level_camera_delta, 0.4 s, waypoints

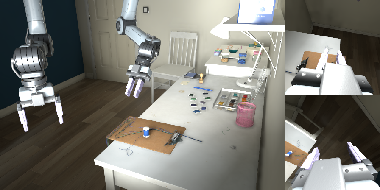R -331 371 677, 0 100 0, -91 0 -41, 94. L -57 386 930, -34 71 -62, -88 0 47, 30. Base. Camera 611, -1 39 92, 100 4 0

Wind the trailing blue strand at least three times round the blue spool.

done
